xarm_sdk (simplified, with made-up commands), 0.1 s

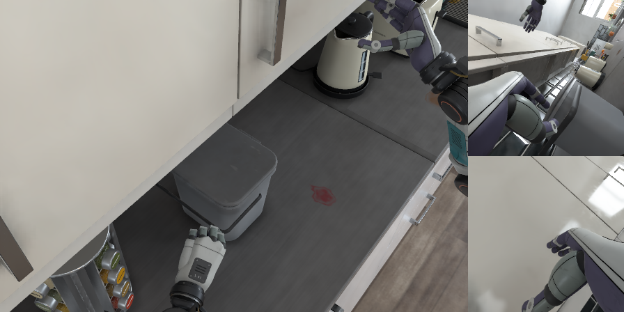R 530 -183 583, 87 47 13, 39 -84 38, 93, tips 15 -10 122, 21 103 119, 4 105 123, -13 105 119, -28 101 98. L 607 169 191, 52 -65 -55, 2 65 -76, 8, tips 15 -29 122, 15 -66 122, 6 -36 87, -9 -31 78, -19 -32 71. Camera 235 569 1123, 40 -50 -77, -77 -63 1
right.set_servo_cartesian([529.8, -183.1, 582.9, 70.8, -66.4, 136.0])
right.set_gripper_position(850)
right.move_thumb(14.8, -9.7, 122.0)
right.move_index(21.3, 103.4, 119.1)
right.move_middle(3.9, 105.1, 122.9)
right.move_ring(-12.6, 105.4, 119.5)
right.move_little(-28.4, 101.5, 98.4)
left.set_servo_cartesian([607.2, 169.3, 191.4, -126.1, 20.7, -155.5])
left.set_gripper_position(71)
left.move_thumb(15.4, -28.5, 122.2)
left.move_index(15.5, -66.0, 122.5)
left.move_middle(6.0, -36.5, 86.8)
left.move_ring(-8.8, -31.4, 77.8)
left.move_little(-18.7, -32.3, 70.5)

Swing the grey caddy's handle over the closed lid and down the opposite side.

left.set_servo_cartesian([611.0, 160.1, 182.4, -126.2, 20.7, -155.5])
left.set_gripper_position(70)
left.move_thumb(15.3, -28.7, 122.2)
left.move_index(15.4, -66.3, 122.5)
left.move_middle(6.5, -36.8, 86.8)
left.move_ring(-8.9, -31.2, 77.8)
left.move_little(-18.2, -32.2, 71.0)
